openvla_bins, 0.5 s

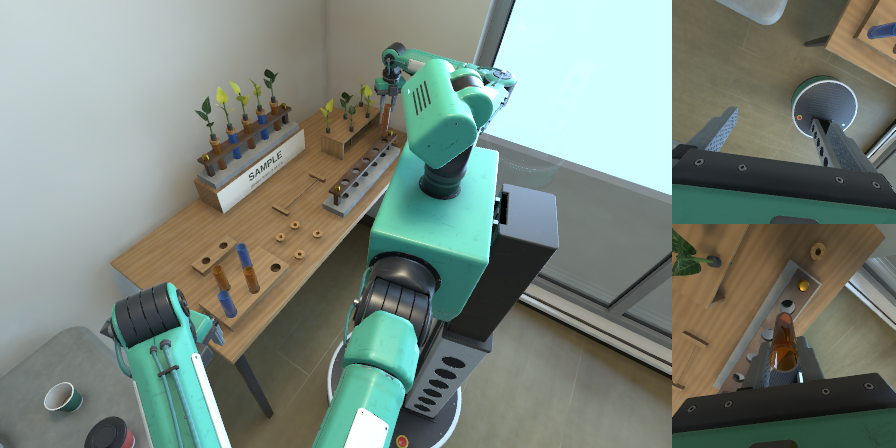R 205 -461 1397, -1 67 75, 98 -14 14, 31. L -240 258 612, 0 66 75, 35 -70 62, 110. Base. Camera 1852, 0 -66 -75

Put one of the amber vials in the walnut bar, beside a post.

133 134 148 129 127 128 0 128 128 128 128 128 128 255 128 128 128
